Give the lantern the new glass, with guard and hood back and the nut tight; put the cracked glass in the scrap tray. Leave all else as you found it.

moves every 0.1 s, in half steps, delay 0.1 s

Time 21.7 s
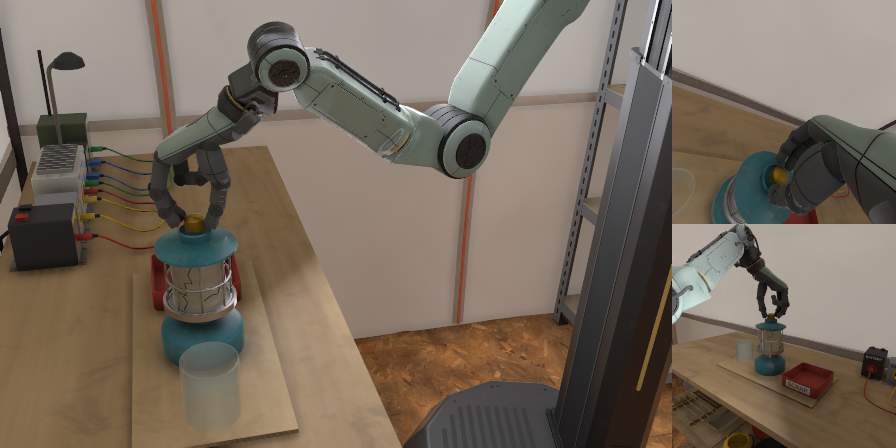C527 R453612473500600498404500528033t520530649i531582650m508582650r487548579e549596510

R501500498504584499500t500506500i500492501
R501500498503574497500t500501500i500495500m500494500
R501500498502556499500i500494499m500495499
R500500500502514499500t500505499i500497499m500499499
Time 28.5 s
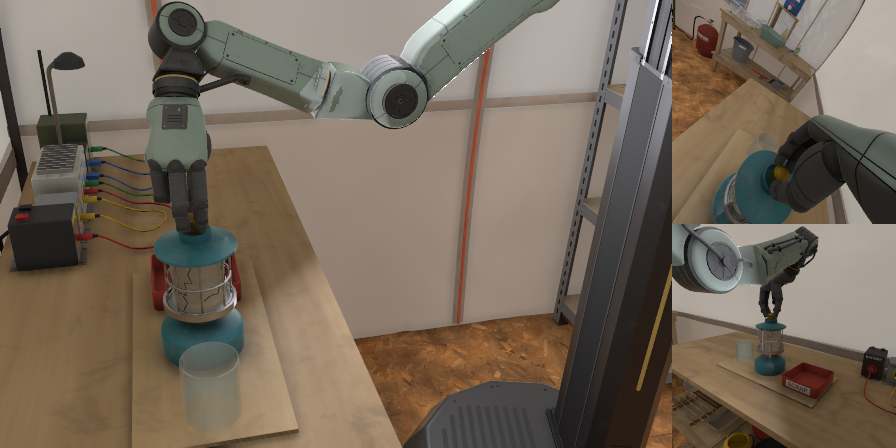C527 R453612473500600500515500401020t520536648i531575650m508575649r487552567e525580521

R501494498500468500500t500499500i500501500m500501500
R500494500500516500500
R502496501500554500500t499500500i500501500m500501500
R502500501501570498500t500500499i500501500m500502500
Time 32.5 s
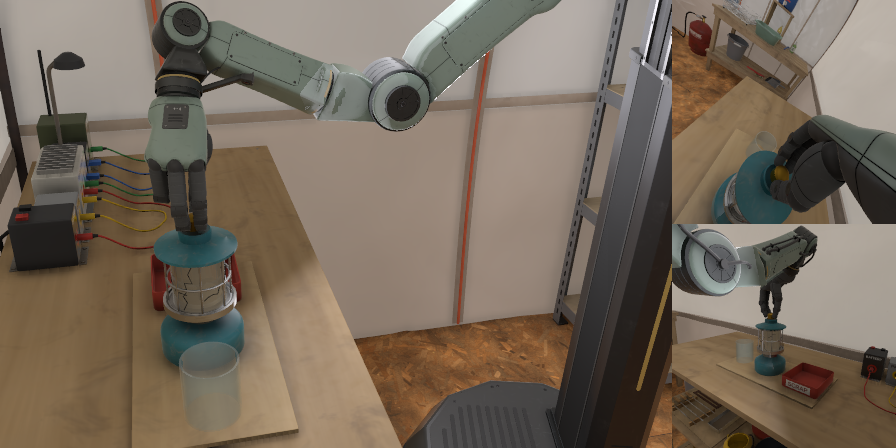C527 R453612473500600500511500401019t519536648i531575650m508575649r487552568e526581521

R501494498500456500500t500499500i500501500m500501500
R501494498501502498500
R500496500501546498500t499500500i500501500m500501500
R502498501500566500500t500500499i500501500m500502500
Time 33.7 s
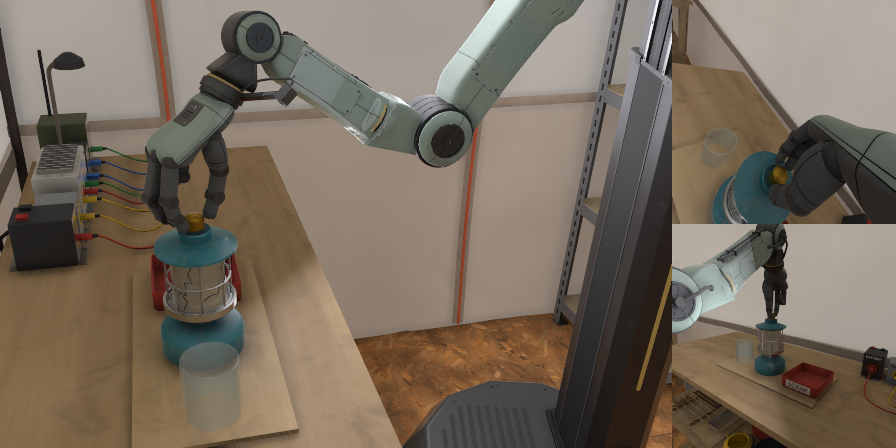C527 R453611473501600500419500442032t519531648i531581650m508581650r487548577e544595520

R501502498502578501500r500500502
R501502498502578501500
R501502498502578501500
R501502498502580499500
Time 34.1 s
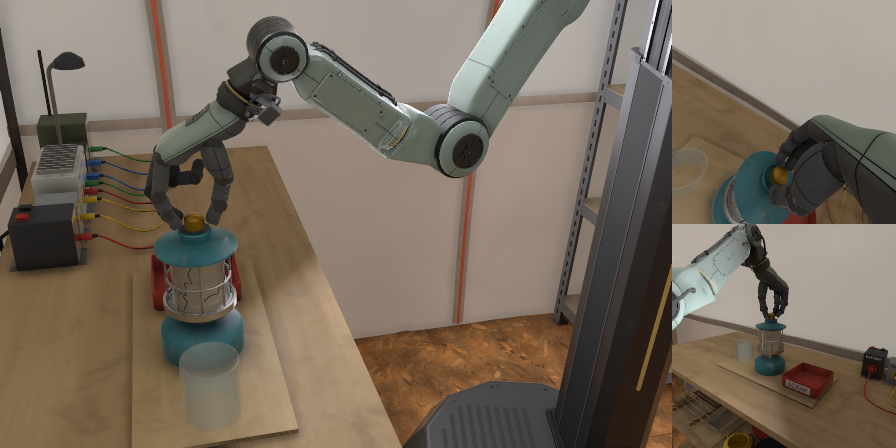C527 R453611473500600499400500499032t519530648i531581650m508582650r487548579e549597514

R501502498502580499500t500501500i500498500m500498500
R501502498502582499500t500505500i500495500m500495500
R500500500502584499500t500508500
R500498500502572499500t500506500i500495500m500495500
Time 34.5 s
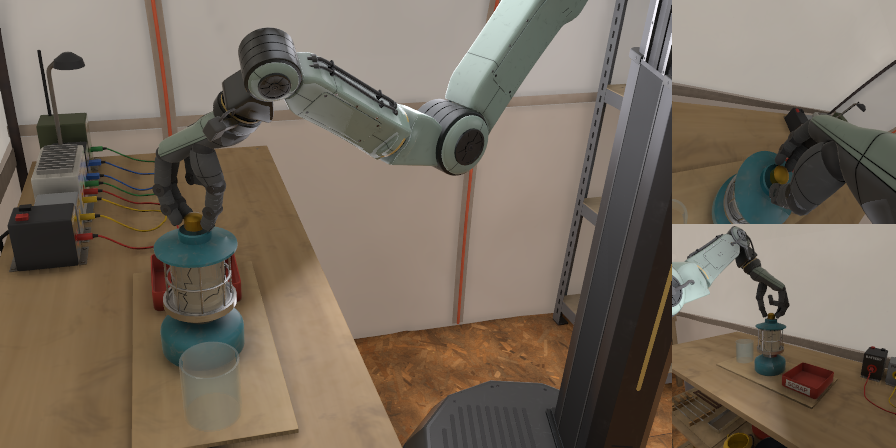C527 R453612473499600499419500558026t519533648i531578650m508578650r487548579e547592504

R501500498503556497500t501498500i500495500m500495500
R500500500503534497500i500495500m500495500
Rt502505499i499500499m500499499
Rt501510498i499499499m499498498r500501497
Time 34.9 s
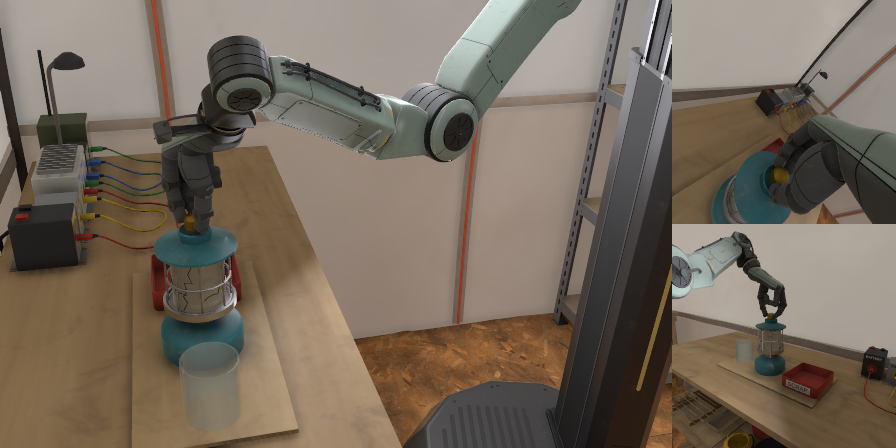C527 R453611473500600500444500583022t519532649i531573650m509574650r487548579e540583497

Rt501510498i499499499r500500496
Rt500507499
R500500500500476500500r500500497
R500500500500440500500r500500497
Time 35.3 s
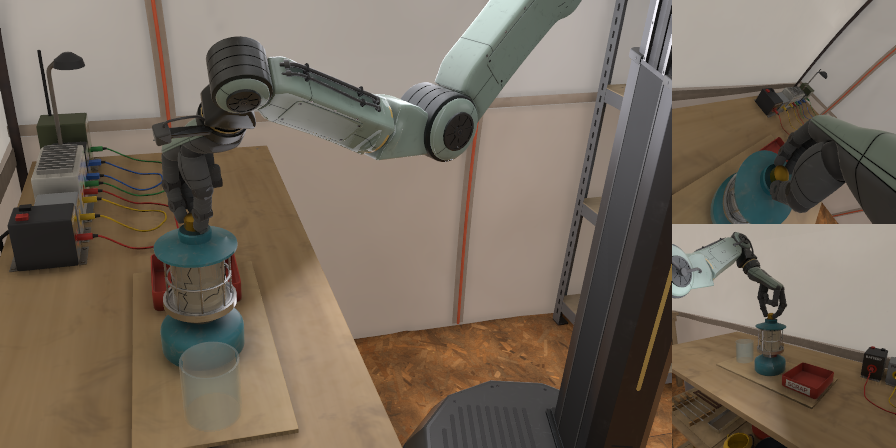C527 R453612473500600500442500581020t520536649i531575650m508575649r487548576e540583496

R499498502498422499500i500497499r500500497
R499498502498418499500t500507498i500496499m500497499r500501497
R500498500499418502500t499508498m500496499r500501497
R500498500499418502500t499509498r500501497
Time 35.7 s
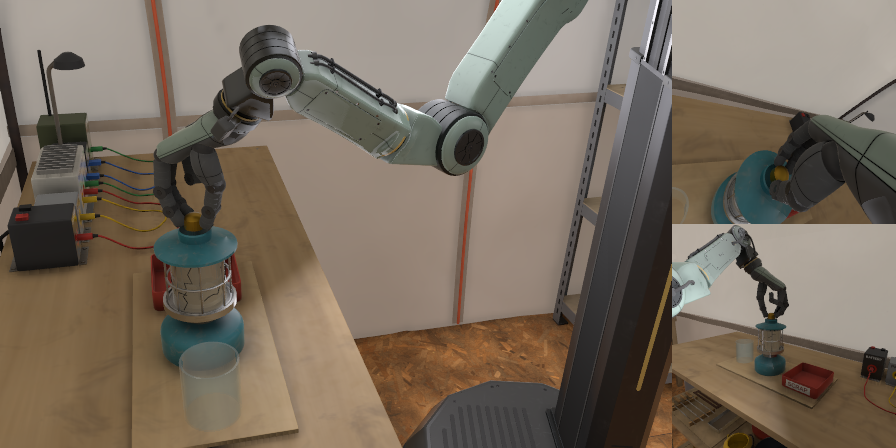C527 R453611473501600500406501535020t520536649i531574649m508575649r487549571e547592505

R499498502498420501500i499496499r500501497
R499496502498420499500t500510498i499495499
R500496500498420499500r500502498
R498496499498420499500
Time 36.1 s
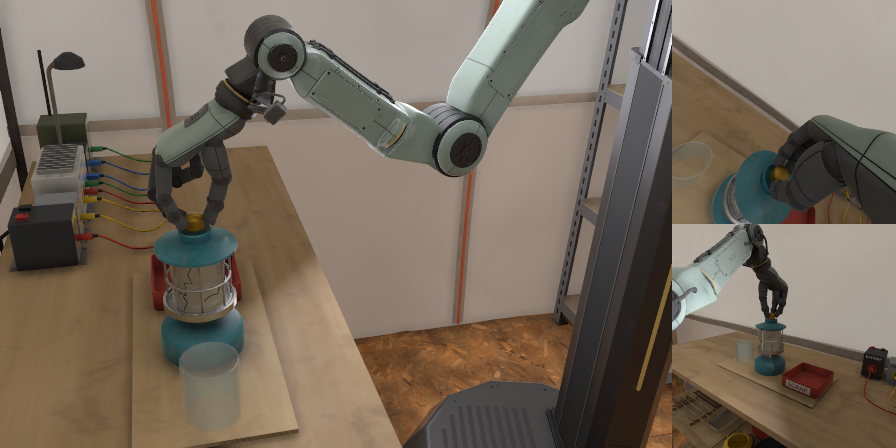C527 R453611473501600501403501474019t520536649i531574650m508575650r487550568e549597514

R498496501498420499500
R499496502498422499500
R500496500496420499500
R498496499496418499500t499509497m500495498
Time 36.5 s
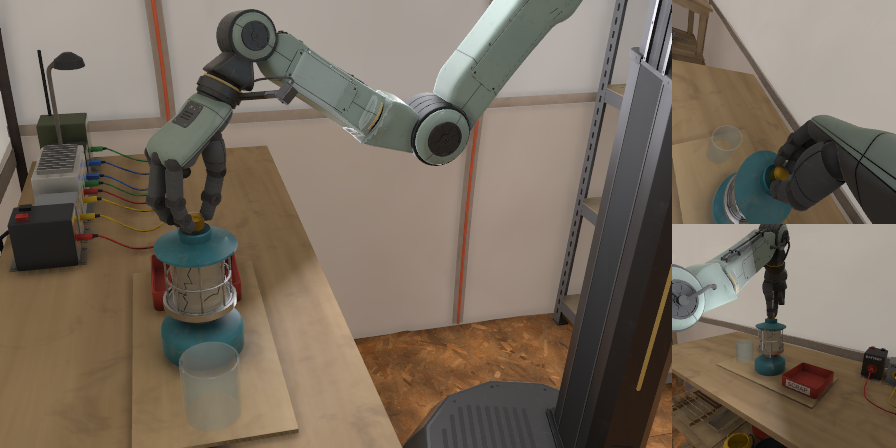C527 R453611473500600501435501424019t520536649i531574650m508575650r487552567e543594520

R498496499498418499500
R500496500498420499500
R500496500498422499500
R498496499501424498500t499509498i499496499m500496499
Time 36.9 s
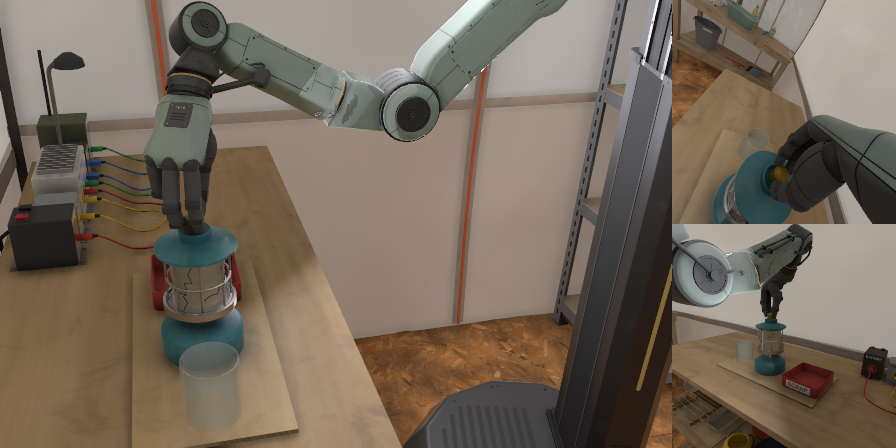C527 R453611473499600500492500400019t519536648i531574650m508575650r487552567e531585522

R500496500501434498500t499504499i500498499m500498499
R500496500498448499500t500499500i500501500m500501500
R500496500500488500500
R500496500501536498500t500499500i500501500m500501500
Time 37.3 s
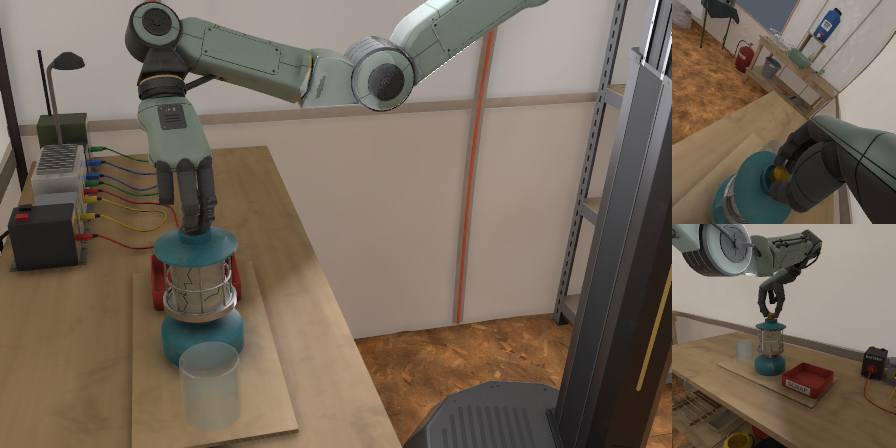C527 R453611473500600500535500406022t520534649i531575650m508576650r487552567e519572520

R502498501501562498500m500501500
R502500501500572500500t500499500i500502500m500502500
R500502500500580500500t500495500i500506500m500505500r500499502
R500502500500582500500t500496500i499506500r500498506
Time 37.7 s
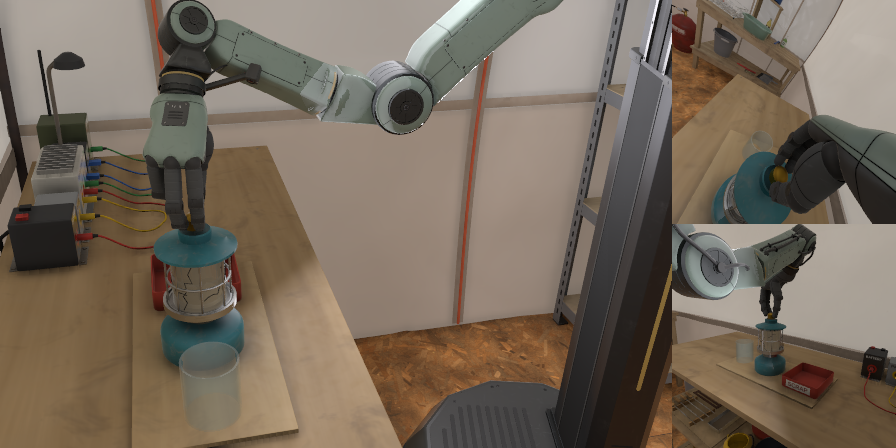C527 R453611473501600500487500401025t519533649i531577650m508578650r487552567e528582522

R502502499500580500500t500498500i500504500r500499506
R502502499502578501500i500501500r500499507
R500502500502578501500r500499506
R500502500502578501500r500498505
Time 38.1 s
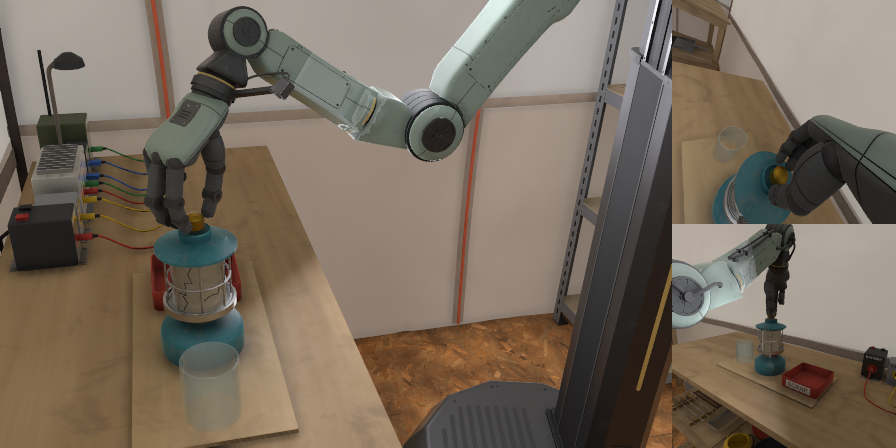C527 R453611473501600500432500427033t519530649i531582650m508581650r487550575e541593521

R501502498502578501500r500499503
R501502498502578501500
R501502498502578501500
R501502498502580501500
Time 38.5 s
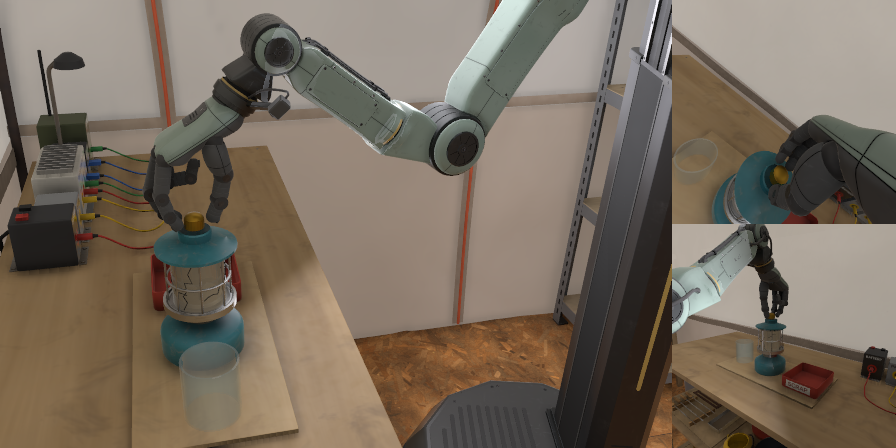C527 R453611473501600499402500479033t519530649i531582650m508581650r487548579e548597516

R501502498502580501500
R501502498502578499500t500501500i500499500m501499500
R501500498502580499500t500505500i500495500m501495500
R498500499502584499500t500508500i500495500m500495500
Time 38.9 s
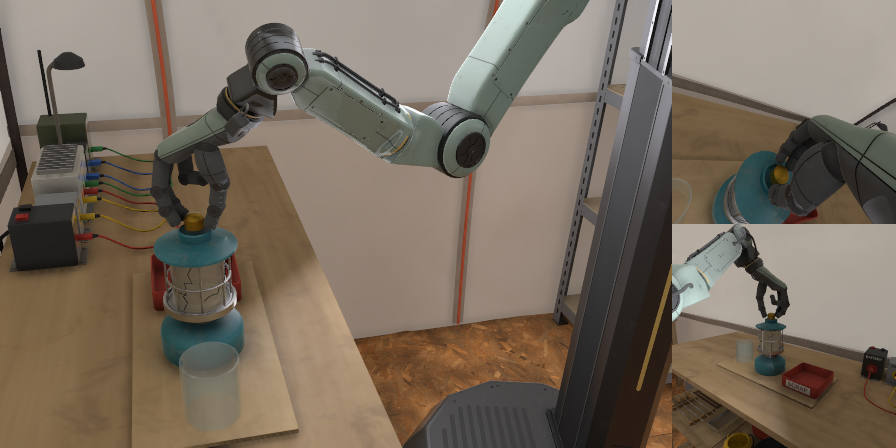C527 R453611473500600498408501539031t519531649i531581650m508581650r487548579e548594507

R501500498502578499500t500505500i500495500m500495500
R501500498502562499500t500499500i500494500m500495500
R500500500502524499500t501502500i500499500m500499500
R500500500503468497500t501506499i500499499m500499499
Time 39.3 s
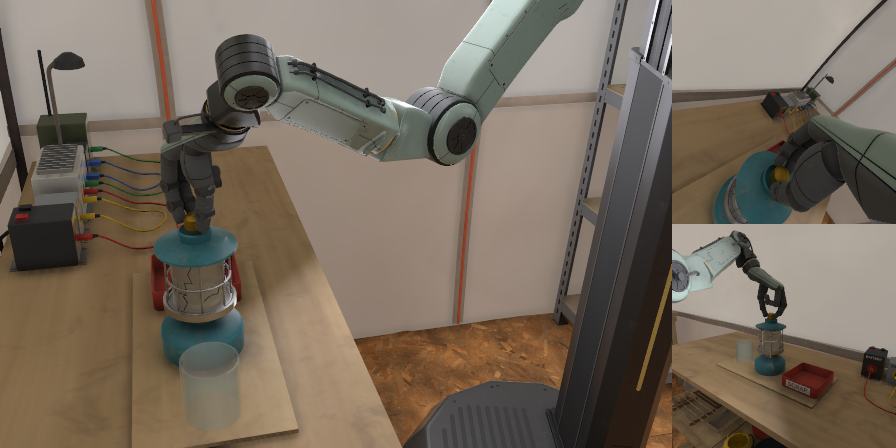C527 R453611473499600499439500579022t518534649i531575650m508575650r487548579e542585498

R502500501501430498500t502511497i499499499m500497498r500500497
R501498502500418500500t501511497i499496499m500496498r500500496
R499498502500418500500i499496499
R498496501500418500500t498509497i499495498m499495498r500500497
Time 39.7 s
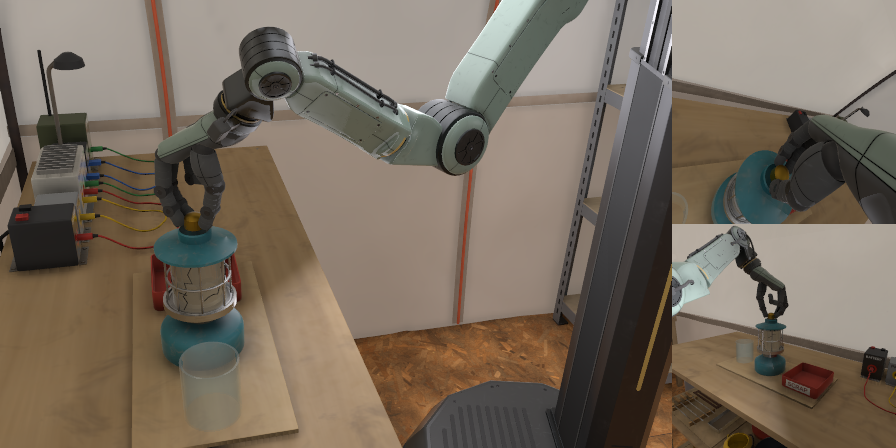C527 R453612473501600500408500540019t521537649i531575650m508575650r487548576e547592504

R499496502498418501500r500500497
R499496502498420501500t498510498i500496499r500500497
R499494502498420499500m500496499r500501497
R499494502498420499500r500501497
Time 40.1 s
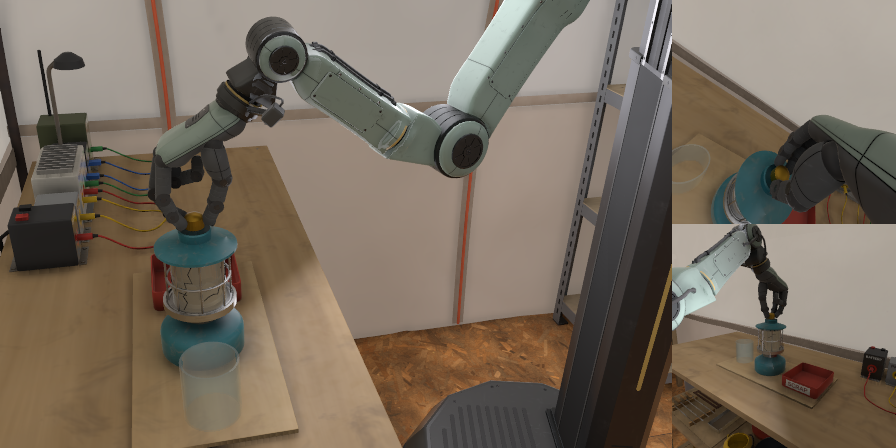C527 R453612473500600501402500479019t520537649i531575649m507575649r487549572e549597514

R498494501498420499500
R498494499498420499500r500501497
R498494499498420499500
R498494501498420499500
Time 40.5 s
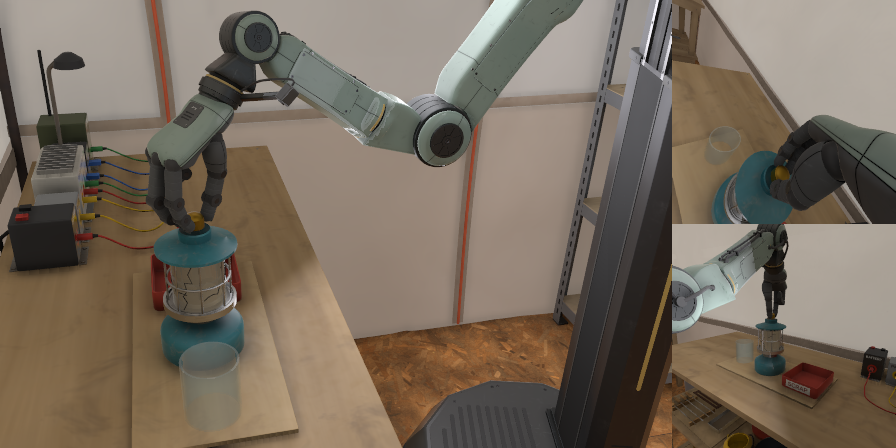C527 R453611473500600501432501427019t520537649i531574650m508575650r487550569e544595520

R498494499498418499500t498510497r499502499
R498494499498418499500
R498494499498420499500
R498494499498422499500
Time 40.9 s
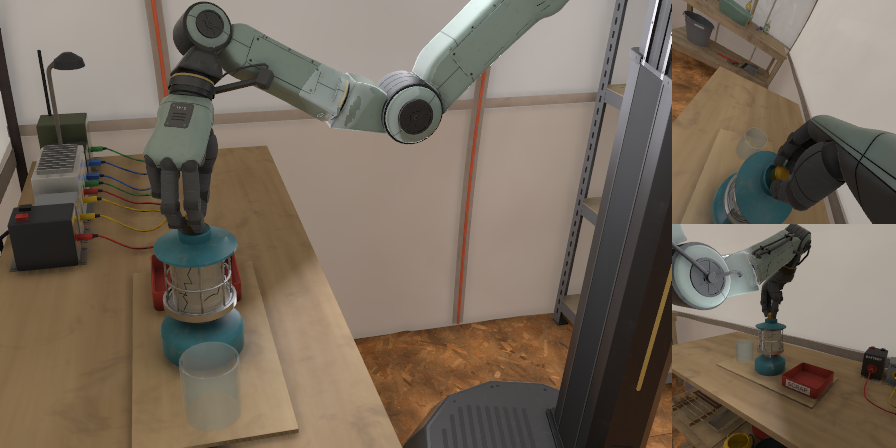C527 R453611473500600500487500401019t519537649i531574649m508575650r486552567e532586522

R498494499499428498500t499505499i499498500m500497499
R499494498501442498500t500501500i500499500m500499500
R501494498500474500500t500499500i500501500m500501500
R500494500500522500500
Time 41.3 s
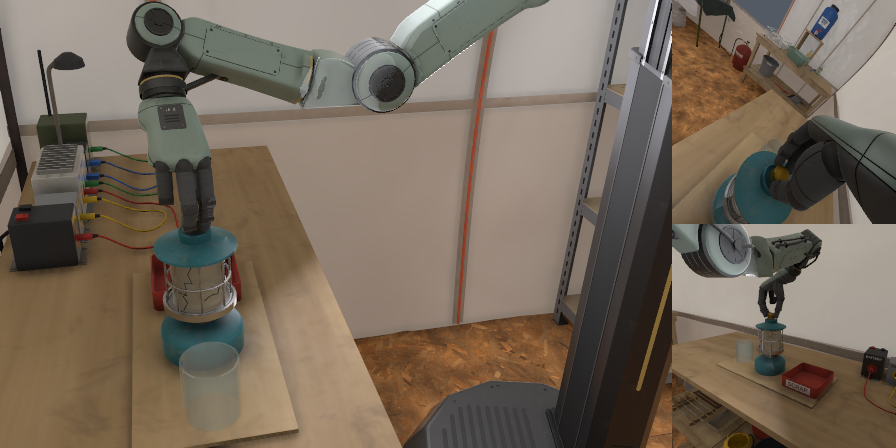C527 R453611473500600500534500406021t520535649i531575650m508575650r486552567e520572520

R502496501500556500500t499500500i500501500m500502500
R502498501500570500500t500500499i500501500m500502500
R502502501501576498500t500496500i500504500m500505500
R501502498500580500500t500495500i500506500m500505500r500498505
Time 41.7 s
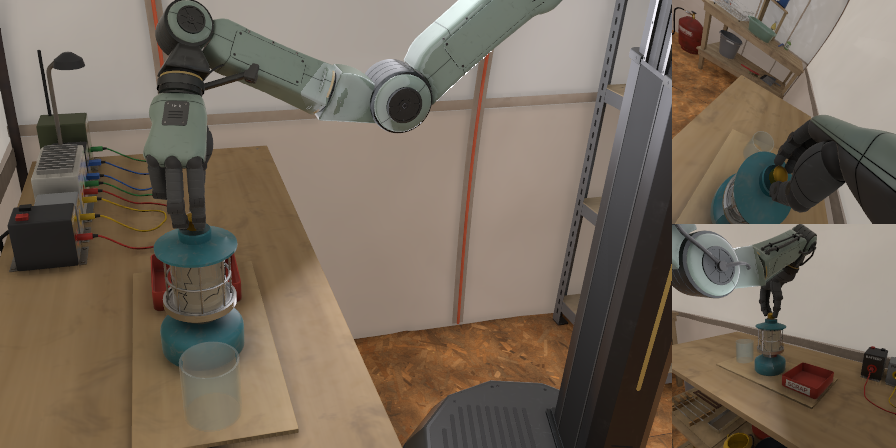C527 R453611473500600500492500400024t519534649i531577650m508577650r486552567e527581522

R501502498500582500500t500497500i500504500r500499506
R500502500500582500500r501499506
R500502500500580500500r501499506
R500502500502578501500r500498505
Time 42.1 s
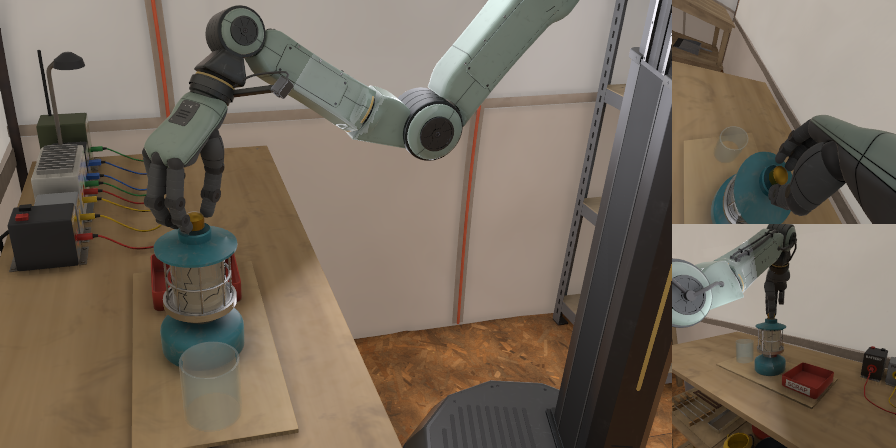C527 R453611473501600499434500425032t519530649i531582650m508582650r486550574e540593521

R501502498502580501500r500498504
R501502498502578501500i499500500
R501504498502578501500r500500502
R501502498502580501500r500500501
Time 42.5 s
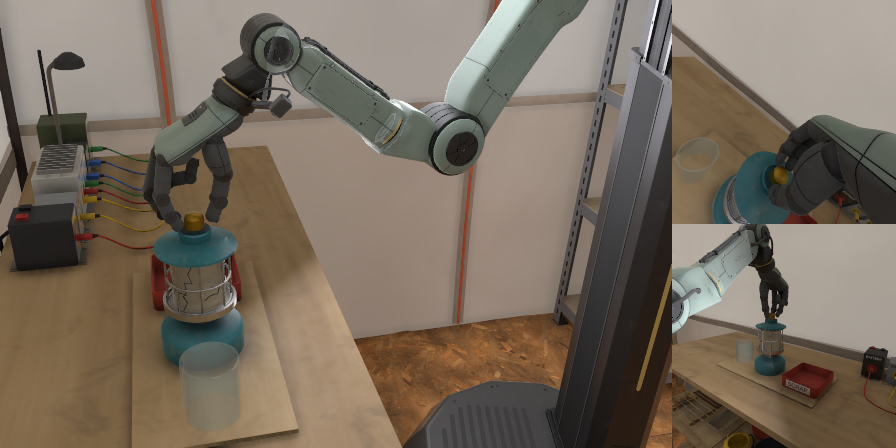C527 R453611473500600499403500476032t519530649i531582650m508582650r487548579e548597517

R500502500502580499500
R501500498502582499500t501501500i500499500m501499500
R501500498502582499500t501505500i500496500m501495500
R501500498502584499500t500506500i500495500m500494500
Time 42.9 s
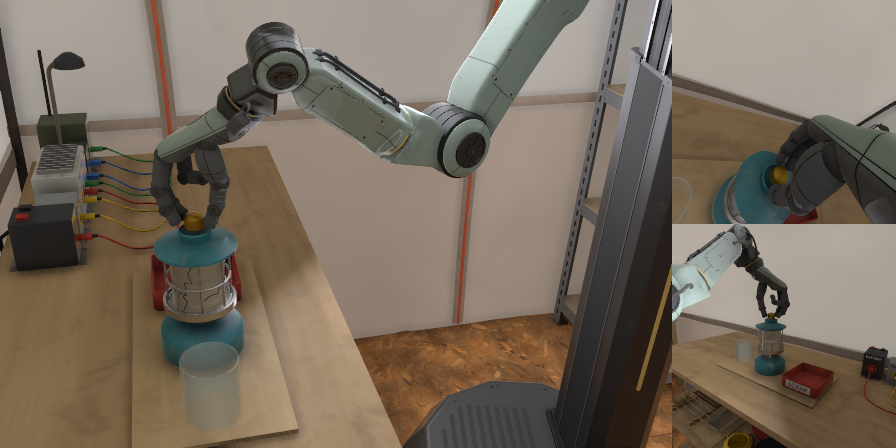C527 R453611473500600498407500538031t519531649i530581650m508581650r487548580e548594508

R501500498502580499500t500505500i500495500m500494500
R501500498502564499500t500499500i500495500m500494500
R500500500503542497500t501501500i500498500m500499500
R500500500503520497500t501506498m500498498r500500499
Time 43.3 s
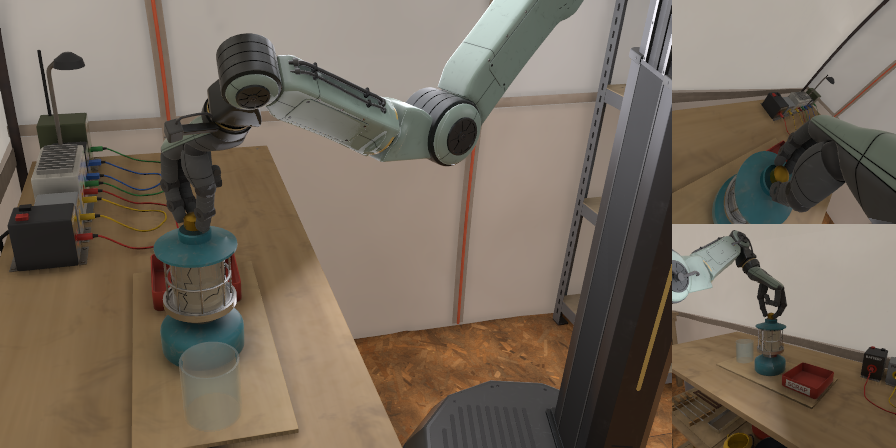C527 R453611473499600499440500580022t519533649i530575650m509575651r487548580e542586498

Rt501510498i500499499m499496498r500500497
Rt501507498m500497498r500500496
Rm500496498r500500496
R499498502500486500500t500507498i500498499r500500497
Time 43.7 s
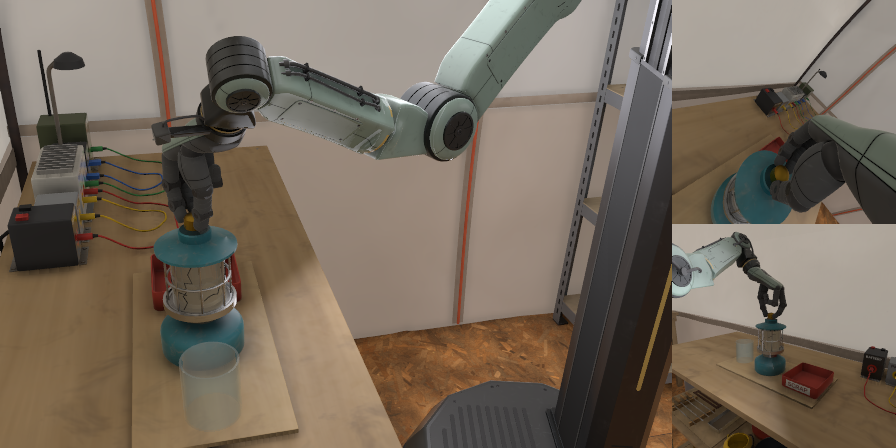C527 R453611473500600500444500583020t519536648i531575650m508576650r487548576e540583496

R499498502500454500500r500500497
R499498502500428500500t500507499r500501497
R499498502498420499500t500508499i499498500r500501497
R500498500498418501500t500509498i499497500m499495499r500501497
